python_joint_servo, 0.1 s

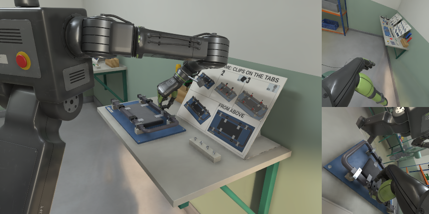R joints 75 61 -94 89 126 -74 -131, 413 -262 72, 23 26 -94, -77 64 -1, 12, tips 15 27 124, 15 64 125, 7 45 63, -10 42 56, -22 42 51. L joints -36 62 83 125 81 -91 89, 333 481 368, 57 -50 -65, -45 -85 27, 96, tips 15 12 123, 21 -106 124, 4 -106 125, -13 -107 122, -28 -104 102. Torso joints 463. Base. Camera -515 -598 467, 87 33 -37, 36 -93 0
right.servo_j([1.301, 1.069, -1.645, 1.552, 2.193, -1.291, -2.291])
right.gripper.move(0.012)
right.move_thumb(0.015, 0.027, 0.124)
right.move_index(0.015, 0.064, 0.125)
right.move_middle(0.007, 0.045, 0.063)
right.move_ring(-0.010, 0.042, 0.056)
right.move_little(-0.022, 0.042, 0.051)
left.servo_j([-0.632, 1.089, 1.447, 2.180, 1.405, -1.597, 1.558])
left.gripper.move(0.096)
left.move_thumb(0.015, 0.012, 0.123)
left.move_index(0.021, -0.106, 0.124)
left.move_middle(0.004, -0.106, 0.125)
left.move_ring(-0.013, -0.107, 0.122)
left.move_little(-0.028, -0.104, 0.102)
torso.move(0.463)
base.move(0.000, 0.000, 0.000)

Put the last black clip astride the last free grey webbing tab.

right.servo_j([1.300, 1.076, -1.644, 1.558, 2.192, -1.291, -2.292])
right.gripper.move(0.000)
right.move_thumb(0.016, 0.041, 0.120)
right.move_index(0.017, 0.049, 0.120)
right.move_ring(-0.011, 0.042, 0.057)
right.move_little(-0.021, 0.041, 0.052)
